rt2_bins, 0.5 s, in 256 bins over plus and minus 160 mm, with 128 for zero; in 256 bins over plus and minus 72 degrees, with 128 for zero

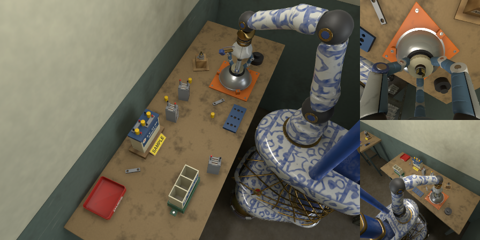R 434 -78 96, 0 0 -100, 34 -94 0, 47, tips 0 -31 147, 28 16 146, -27 16 146. Base. Camera 121 774 1043, 32 -42 -85, -81 -59 -2

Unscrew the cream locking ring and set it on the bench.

0 128 128 128 128 128 227 196 128 128 128 128 128 128 128 128 128 128 128 128
